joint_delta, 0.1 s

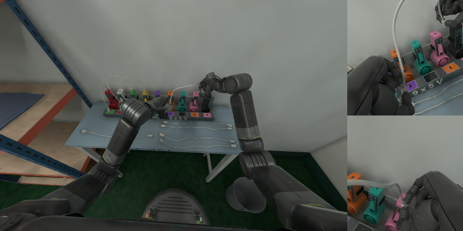R joints 43 12 -15 97 32 -80 26, 596 -105 184, 13 44 -89, 98 6 18, 1, tips 18 35 106, 18 57 108, 6 45 63, -10 43 56, -22 41 51. L joints 29 12 -27 125 13 -90 41, 471 56 154, 19 -33 -92, -98 2 -21, 4, tips 18 -34 106, 18 -60 108, 6 -45 62, -10 -42 56, -22 -42 51. Torso joints 292. Base. Camera 92 5 579, 65 4 -76, 5 -100 0

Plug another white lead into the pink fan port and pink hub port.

R523498489410541588518499t502516490i503485490m500499500r500500500l501499500 L503503499500508511522496t501493497i502509495m500500500r500500500l500500500 B500500500
